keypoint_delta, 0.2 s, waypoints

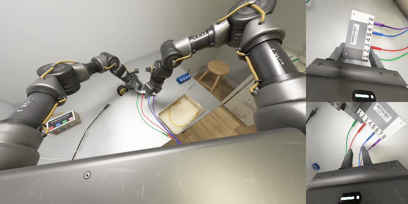R -29 512 361, -35 94 -4, 66 27 70, 26. L -86 586 470, 61 79 -8, -14 1 -99, 70. Base. Head -8 58. Camera 608, 0 85 52, 100 0 0

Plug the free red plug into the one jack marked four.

R484487506531505470508502486 L501506499499502510496502490 B500500500 E500500
